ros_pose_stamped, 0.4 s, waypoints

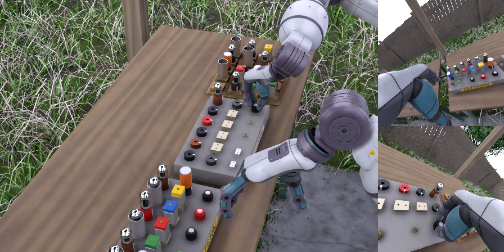R 731 -199 64, -3 -6 -100, 59 -80 4, 16, tips 21 41 153, 34 76 154, 8 79 155. L 799 496 308, 0 0 -100, -100 0 0, 119, tips 22 14 152, 30 -130 154, 6 -130 154. Base. Camera 935 1224 1062, 1 -79 -61, -100 0 -2
right_pose: {position: {x: 0.7306, y: -0.1995, z: 0.0640}, orientation: {x: 0.949, y: 0.312, z: -0.022, w: 0.026}}
right_gripper: {position: 0.0163}
right_thumb: {thumb_x: 0.0212, thumb_y: 0.0406, thumb_z: 0.1532}
right_index: {index_x: 0.0337, index_y: 0.0756, index_z: 0.1545}
right_middle: {middle_x: 0.0085, middle_y: 0.0789, middle_z: 0.1555}
left_pose: {position: {x: 0.7994, y: 0.4958, z: 0.3080}, orientation: {x: 0.707, y: -0.707, z: 0.000, w: 0.000}}
left_gripper: {position: 0.1190}
left_thumb: {thumb_x: 0.0215, thumb_y: 0.0137, thumb_z: 0.1519}
left_index: {index_x: 0.0299, index_y: -0.1296, index_z: 0.1536}
left_middle: {middle_x: 0.0058, middle_y: -0.1301, middle_z: 0.1545}
base: {forward: 0.0000, left: 0.0000, turn_left: 0.000}

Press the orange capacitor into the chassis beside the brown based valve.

right_pose: {position: {x: 0.7422, y: -0.2518, z: 0.0966}, orientation: {x: 0.923, y: 0.383, z: -0.018, w: 0.024}}
right_gripper: {position: 0.0413}
right_thumb: {thumb_x: 0.0211, thumb_y: 0.0260, thumb_z: 0.1532}
right_index: {index_x: 0.0337, index_y: 0.0896, index_z: 0.1544}
right_middle: {middle_x: 0.0085, middle_y: 0.0905, middle_z: 0.1545}
left_pose: {position: {x: 0.7989, y: 0.4958, z: 0.3079}, orientation: {x: 0.707, y: -0.707, z: 0.000, w: 0.000}}
base: {forward: 0.0000, left: -0.0001, turn_left: 0.000}
